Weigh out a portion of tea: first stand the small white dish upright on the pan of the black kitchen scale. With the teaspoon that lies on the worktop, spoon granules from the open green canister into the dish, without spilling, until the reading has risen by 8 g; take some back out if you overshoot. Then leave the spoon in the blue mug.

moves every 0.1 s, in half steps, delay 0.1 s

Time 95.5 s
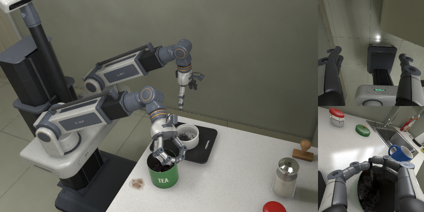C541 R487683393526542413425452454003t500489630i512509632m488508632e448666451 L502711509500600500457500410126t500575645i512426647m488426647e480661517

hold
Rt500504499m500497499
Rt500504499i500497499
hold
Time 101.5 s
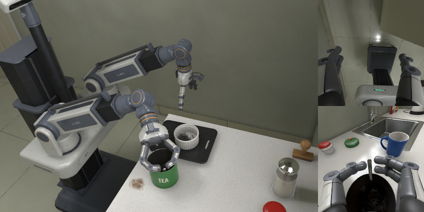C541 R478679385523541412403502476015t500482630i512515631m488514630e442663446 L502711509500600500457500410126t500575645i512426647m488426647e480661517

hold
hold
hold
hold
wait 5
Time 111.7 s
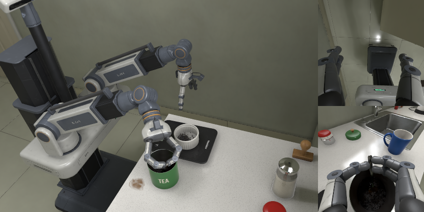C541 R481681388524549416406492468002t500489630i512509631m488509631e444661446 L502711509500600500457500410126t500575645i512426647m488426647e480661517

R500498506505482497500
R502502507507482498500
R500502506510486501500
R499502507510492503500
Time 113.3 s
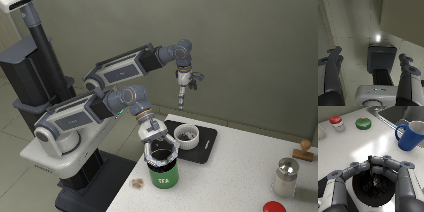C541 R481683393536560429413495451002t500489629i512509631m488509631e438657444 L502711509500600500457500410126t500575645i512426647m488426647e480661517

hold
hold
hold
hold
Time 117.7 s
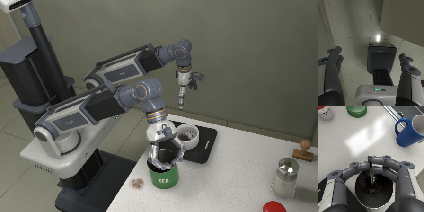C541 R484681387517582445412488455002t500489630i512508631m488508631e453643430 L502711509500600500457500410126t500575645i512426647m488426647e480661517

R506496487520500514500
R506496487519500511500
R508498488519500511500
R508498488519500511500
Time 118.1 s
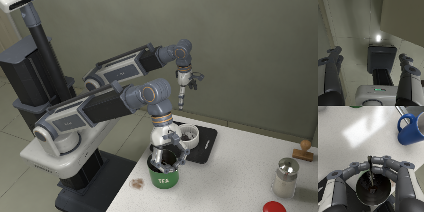C541 R486680385509590457413486453002t500489630i512508631m488509631e461637421 L502711509500600500457500410126t500575645i512426647m488426647e480661517

R508496488519500511500
R506490487521500513500
R505488488518500513500
R504484493513500509500
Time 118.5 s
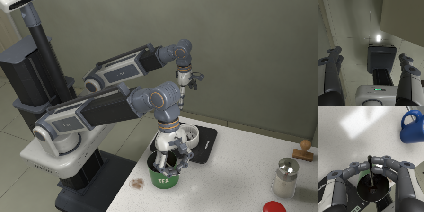C541 R487680382500596471414485451002t500489630i512508631m488509631e468633411 L502711509500600500457500410126t500575645i512426647m488426647e480661517

R501480496507500504500
R498472499501500498500
R497468503498500496500
R504472514497498495500
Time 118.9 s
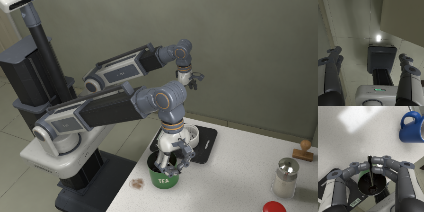C541 R488676381497597477415485450003t500489630i512508631m488509631e471628406 L502711509500600500457500410126t500575645i512426647m488426647e480661517

R515478526497496492500
R529486543498496493500
R540492555498496493500
R546496563498494493500
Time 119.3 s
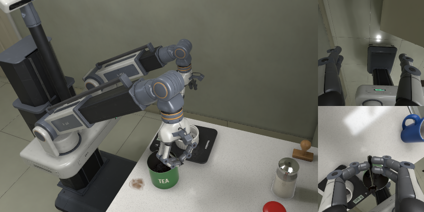C541 R492672386502597475415488449003t500489630i512508631m488509631e471625412 L502711509500600500457500410126t500575645i512426647m488426647e480661517

R545498565498492493500
R541502559498494496500
R535504551498496499500
R534508550498494499500
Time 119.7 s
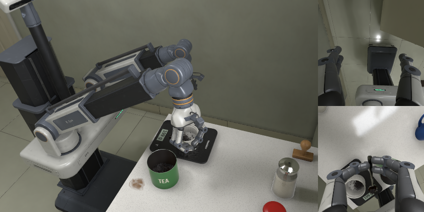C541 R502672399507596474417491445003t500489630i512508631m488509631e477626424 L502711509500600500457500410126t500575645i512426647m488426647e480661517

R537510552496494499500
R532514549492496501500
R527514539490496502500
R515510526490498499500
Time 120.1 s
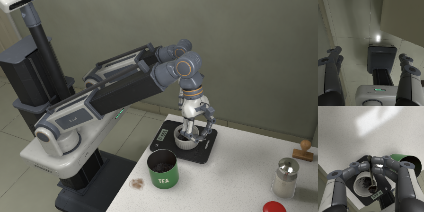C541 R510675410508595470419488442003t500489630i512508631m488509631e483628434 L502711509500600500457500410126t500575645i512426647m488426647e480661517

R507504516488498495500
R497498513485498490500
R494494513480500483500
R488490514476500479500
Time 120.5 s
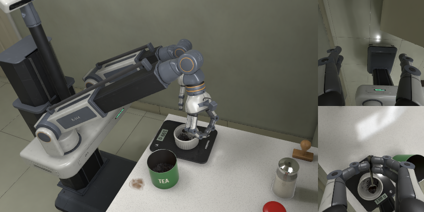C541 R512677414511592462420486442003t500489630i512508631m488509631e483632442 L502711509500600500457500410126t500575645i512426647m488426647e480661517

R487488515473500477500
R486484517470500474500
R483480520470500474500
R480476520468500476500i500497498m500498499
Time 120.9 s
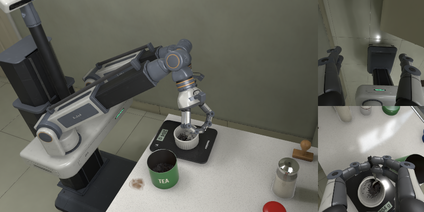C541 R510674417526579445417488445000t500491628i512508631m488507630e472638454 L502711509500600500457500410126t500575645i512426647m488426647e480661517

R480478520468500476500t500501500i500498499
R482482521470500477500
R486486517477500480500m500499500
R492492509488500490500t500501500m500499500
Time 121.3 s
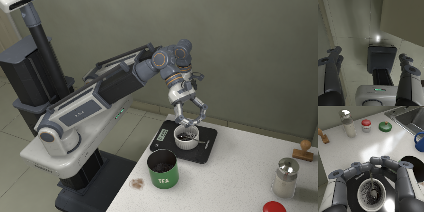C541 R507670420538559429415491447000t500492627i512505629m488506629e461645465 L502711509500600500457500410126t500575645i512426647m488426647e480661517

Ri500499500
hold
Rm500499500
Rt500501500
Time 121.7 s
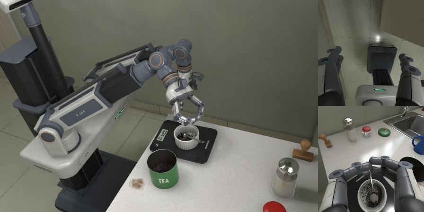C541 R506669421541553426415492448000t500493627i512505629m488505629e459648468 L502711509500600500457500410126t500575645i512426647m488426647e480661517

Ri500499500
hold
Rm500499500
Rt500501500
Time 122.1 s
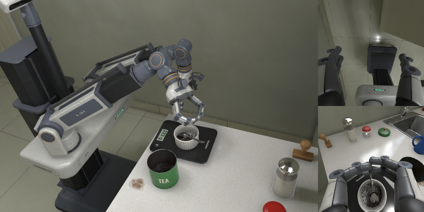C541 R506669421541553426415492448000t500494628i512504629m488505629e459648468 L502711509500600500457500410126t500575645i512426647m488426647e480661517

Ri500499500
hold
hold
Rm500499500
hold
Rt500501500
Rt500500501
hold
hold
Rt500502498i500498499m500499499
Rt500502498
Rt500502499
Rt500500501i500499500m500499500
hold
hold
Rt500501500
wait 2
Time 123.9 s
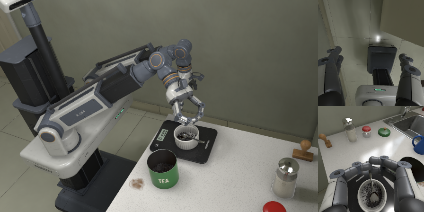C541 R506669421541553426415492448000t500494629i512504630m488504630e459648468 L502711509500600500457500410126t500575645i512426647m488426647e480661517

hold
hold
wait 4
R497502500507496504500
R497508497515492507500t500499500i500501500m500501500
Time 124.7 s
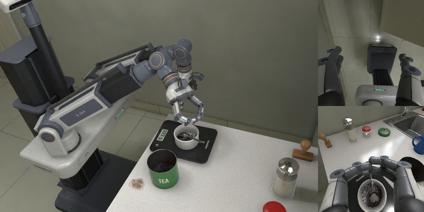C541 R506669422541554426415492447000t500494629i512504630m488504630e459648468 L502711509500600500457500410126t500575645i512426647m488426647e480661517

R498514496524488512500t500494500i500507500m500507500
R498520496532486515500t500490500i500511500m500511500
R500522494537484516500t500490500i500511500m500511500
R501524493537484516500m500507501
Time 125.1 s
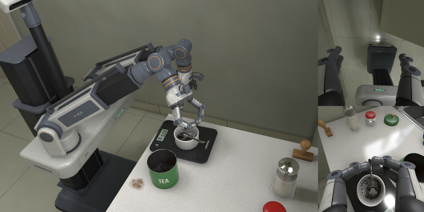C541 R506674421541570442421496439007t500487629i512511630m488511630e459643461 L502711509500600500457500410126t500575645i512426647m488426647e480661517

R501524493535484517500
R501526493535486517500
R502530491532490515500
R505532491526492512500
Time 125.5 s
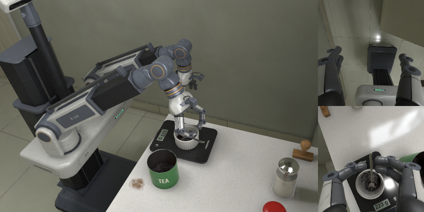C541 R507680420536587467428504431016t500482629i512516630m488516631e462639447 L502711509500600500457500410126t500575645i512426647m488426647e480661517

R505530494516494506500
R505526497
R503516500
hold
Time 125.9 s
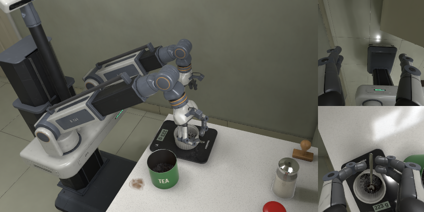C541 R508687419534591477430508429016t500482629i512516630m488516631e466642440 L502711509500600500457500410126t500575645i512426647m488426647e480661517

hold
hold
hold
hold
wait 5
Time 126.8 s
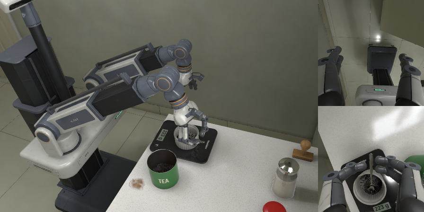C541 R508687419534591477430508429016t500482629i512516630m488516631e466642440 L502711509500600500457500410126t500575645i512426647m488426647e480661517

R501504496499506502500
R501508493499512502500
R501506496
hold
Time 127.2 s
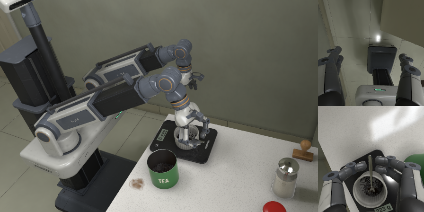C541 R509688418532591475427507433016t500482629i512516630m488516631e467643440 L502711509500600500457500410126t500575645i512426647m488426647e480661517

hold
hold
hold
hold
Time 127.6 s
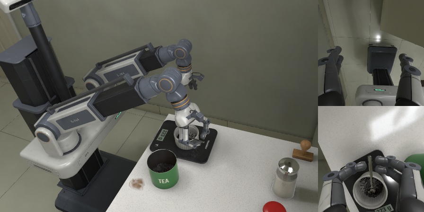C541 R509689418532591475426507433016t500482629i512516630m488516631e467644440 L502711509500600500457500410126t500575645i512426647m488426647e480661517

hold
hold
hold
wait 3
Rt500504501i500497501m500496500
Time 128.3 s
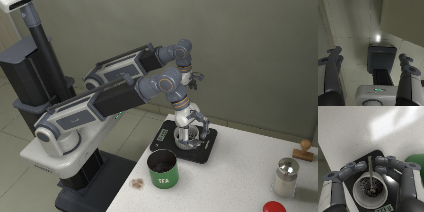C541 R509689418532591475427507433016t500482629i512516630m488516631e467644440 L502711509500600500457500410126t500575645i512426647m488426647e480661517

Rt500506501i500495501m500495500
Rt500505500i500495500m500495500
Rt500504500i500494500m500495500
Rt500504500i500494500m500495500
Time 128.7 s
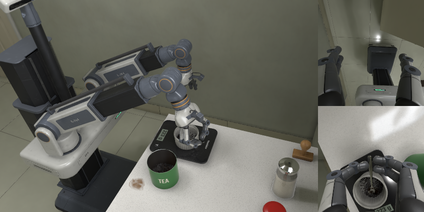C541 R509689418532591475427507433007t500487630i512512631m488511631e467644440 L502711509500600500457500410126t500575645i512426647m488426647e480661517

Ri500495500m500495500
Rt500504500i500495500m500495500
Rt500504500
Rt500500499i500499499m500499499
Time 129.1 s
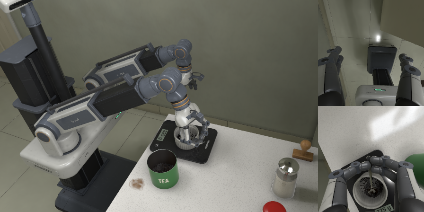C541 R509689418532591475427507433000t500491630i512506631m488506631e467644440 L502711509500600500457500410126t500575645i512426647m488426647e480661517

Rt500502498i500497498m500497498
Rt500503498i500497498m500497498
Ri500497499
hold
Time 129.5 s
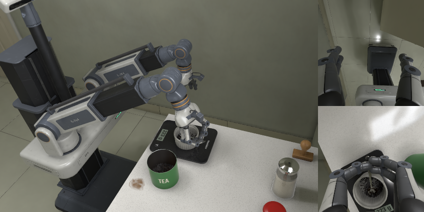C541 R509689418532591475427507433000t500494629i512504630m488504630e467644440 L502711509500600500457500410126t500575645i512426647m488426647e480661517

hold
hold
Rt500501500i500499500m500499500
hold
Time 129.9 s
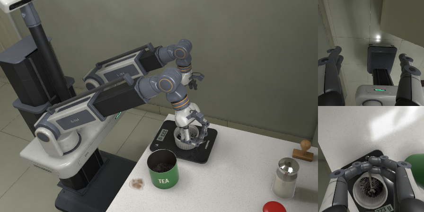C541 R509689418532591475427507433000t500494629i512503630m488503630e467644440 L502711509500600500457500410126t500575645i512426647m488426647e480661517

hold
Rt500501499
hold
hold
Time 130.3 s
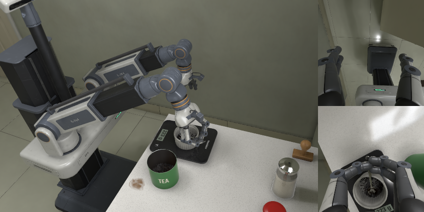C541 R509689418532591475427507433000t500494629i512503630m488504630e467644440 L502711509500600500457500410126t500575645i512426647m488426647e480661517

hold
Rt500500499i500500499m500500499
Rt500496500i500505500m500505500
Rt500490501i500511500m500511500
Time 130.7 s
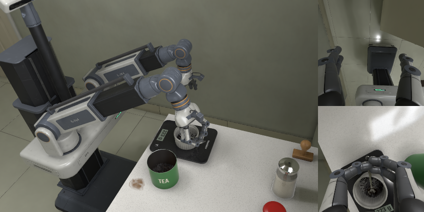C541 R509689418532591475427507433000t500493629i512504630m488504630e467644440 L502711509500600500457500410126t500575645i512426647m488426647e480661517

Rt500489502i500513501m500513501
Rt500492501
Rt500496500
Ri500502500m500502500
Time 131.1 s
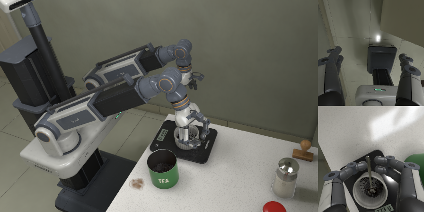C541 R509689418532591475427507433016t500483630i512516631m488516631e467644440 L502711509500600500457500410126t500575645i512426647m488426647e480661517

hold
hold
hold
hold
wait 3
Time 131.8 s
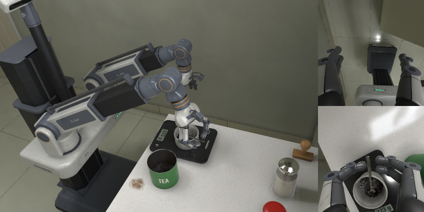C541 R509689418532591475427507433018t500482630i512517631m488517631e467644440 L502711509500600500457500410126t500575645i512426647m488426647e480661517

hold
hold
R499500502
R502504504502496501500
R505506507502494501500
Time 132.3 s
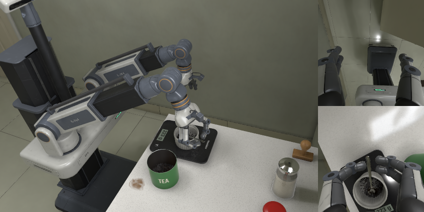C541 R509689418532591475426507433018t500482630i512517631m488517631e467644440 L502711509500600500457500410126t500575645i512426647m488426647e480661517

hold
hold
hold
hold
hold
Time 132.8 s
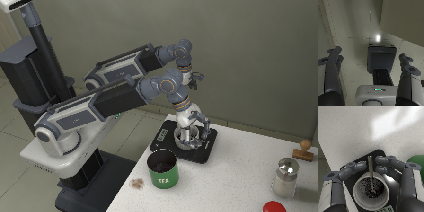C541 R509690419532592476428507431018t500482630i512517631m488517631e468644440 L502711509500600500457500410126t500575645i512426647m488426647e480661517

hold
Rt500506500i500495500m500495500
hold
Ri500495500m500495500
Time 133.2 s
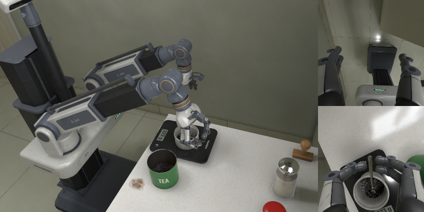C541 R509690419532592476428507431014t500484630i512515631m488515631e468644440 L502711509500600500457500410126t500575645i512426647m488426647e480661517

Rt500504500i500495500m500495500
Rt500503500i500495500m500495500
Rt500503500i500495500m500495500
Rt500504500i500494500m500495500
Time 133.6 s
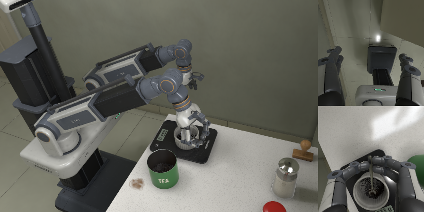C541 R509690419532592476428507431003t500489630i512509631m488510631e468644440 L502711509500600500457500410126t500575645i512426647m488426647e480661517

Rt500501498i500499499m500499499
Rt500503496i500499498m500499498
hold
Rt500505497i500497499m500497499
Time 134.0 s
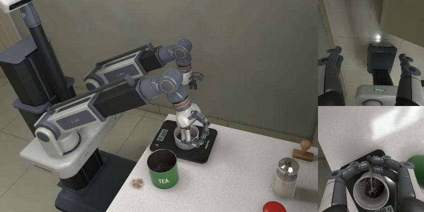C541 R509690419532592476428507431002t500489630i512508630m488509630e468644440 L502711509500600500457500410126t500575645i512426647m488426647e480661517

Rt500504498
hold
hold
hold
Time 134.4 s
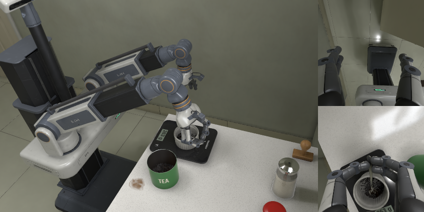C541 R509690419532592476428507431001t500489630i512507630m488508630e468644440 L502711509500600500457500410126t500575645i512426647m488426647e480661517

hold
hold
hold
R502494501504494501500 L500498518500496500500
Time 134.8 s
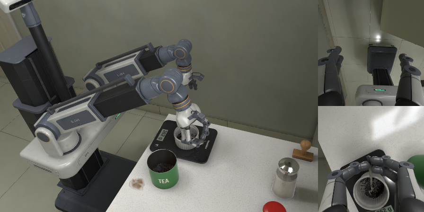C541 R509690419532592476428507431001t500489630i512507630m488508630e468644440 L502711509500600500457500410126t500575645i512426647m488426647e480661517

R506488502509486502500 L502498538500492500500
R509488508507476501500 L505498562500486500500
R511492512506470500500 L506496579500482500500
R513496516506464500500 L509496592500478500500
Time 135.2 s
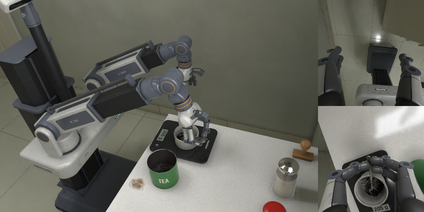C541 R511688420534593485438510422001t500489630i512507630m488508630e469643437 L503712518500600499464500407126t500575645i512426647m488426647e480661523

R513496519503462500500 L507498596501476498500
R512498520501462498500 L508498599501476498500
R510498522504462498500 L508498599501478498500
R509498521504462498500 L509498597502478501500
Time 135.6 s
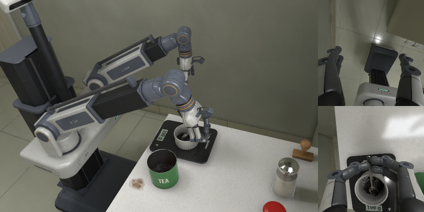C541 R514688425537593497462512408001t500489630i512507630m488508630e470642434 L505711539501600499480499402126t500575645i512426647m488426647e481661539

R506496521504462498500 L509498597502478501500
R505496522504462498500 L509496594500478500500
R505496522503460500500 L507496587501478498500
R503498524503460500500 L505498568503484500500
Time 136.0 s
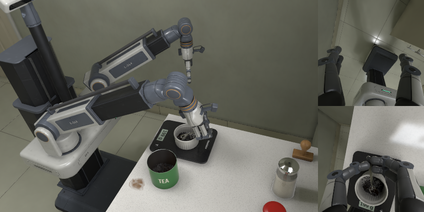C541 R516688430537593510489515402001t500489630i512507630m488508630e472642431 L507711560500600499497499400126t500575645i512426647m488426647e484661556

R500498524503462500500 L502498547503490500500
R497498521503464500500 L500498524
R497500521504466498500 L499498507500498500500
R497504516505472497500
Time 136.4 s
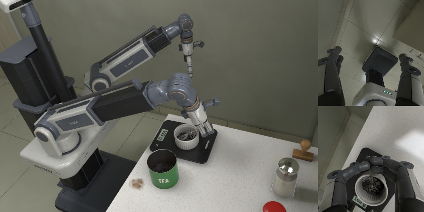C541 R516688435532592522517517403001t500489630i512507630m488508630e475642429 L508711568501600500504500400126t500575645i512426647m488426647e485661564

R497506510505480497500
R496504505
Ri500499500
R497498500500500500500
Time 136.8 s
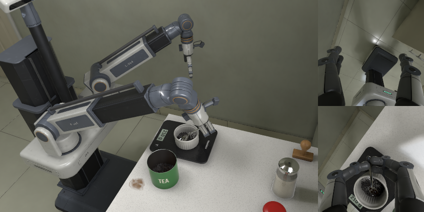C541 R516690437531591528529519406001t500489630i512507630m488508630e475644428 L508712568500600500504500400126t500575645i512426647m488426647e485661564

hold
hold
hold
hold
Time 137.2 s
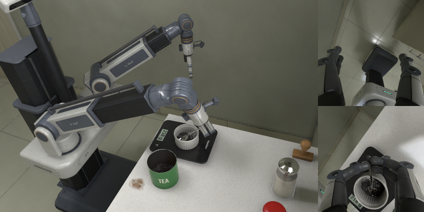C541 R516690437531591528529519406001t500489630i512507631m488508630e475644428 L508712568500600500504500400126t500575645i512426647m488426647e485661564

hold
Ri500499500
Rt500501499m500499500
Rt500499500i500501500m500501500
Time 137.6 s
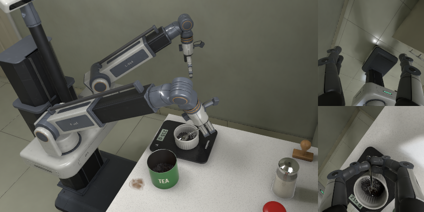C541 R516690437531591528529519406001t500489630i512507631m488508630e475644428 L508712568500600500504500400126t500575645i512426647m488426647e485661564

Rt500498500i500502500m500502500
Rt500496500i500504500m500504500
Rt500495500i500505500m500505500
Rt500491500i500511500m500511500
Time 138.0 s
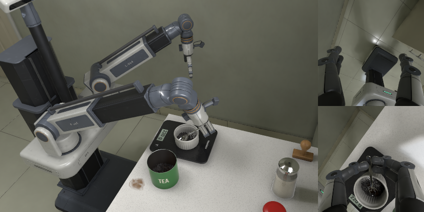C541 R516690437531591528529519406006t500486630i512509631m488510631e475644428 L508712568500600500504500400126t500575645i512426647m488426647e485661564

Ri500510500m500509500
hold
Rt500499499
hold
